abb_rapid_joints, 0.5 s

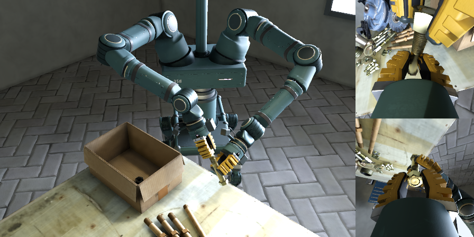R joints 31 73 55 96 89 -42 -13, 637 -27 185, 31 39 -86, -93 30 -20, 28. L joints 36 83 41 93 136 13 101, 658 5 120, 59 -69 -41, -79 -40 -47, 16. Torso joints 56. Camera 1517 -141 933, -82 1 -57, 3 100 -3
T_ROB_R: MoveAbsJ [31.5,72.9,54.9,95.5,89.0,-41.7,-13.0], vmax, fine, tool0;
T_ROB_R: g_MoveTo 28.0;
T_ROB_L: MoveAbsJ [35.8,82.7,41.3,93.1,136.0,12.6,101.1], vmax, fine, tool0;
T_ROB_L: g_MoveTo 16.3;
Set_torso [55.6];

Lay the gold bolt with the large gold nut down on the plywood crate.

T_ROB_R: MoveAbsJ [31.9,74.1,55.9,95.2,88.0,-43.0,50.7], vmax, fine, tool0;
T_ROB_R: g_MoveTo 23.6;
T_ROB_L: MoveAbsJ [36.2,83.2,41.6,92.9,135.4,12.4,101.0], vmax, fine, tool0;
T_ROB_L: g_MoveTo 7.1;
Set_torso [59.1];
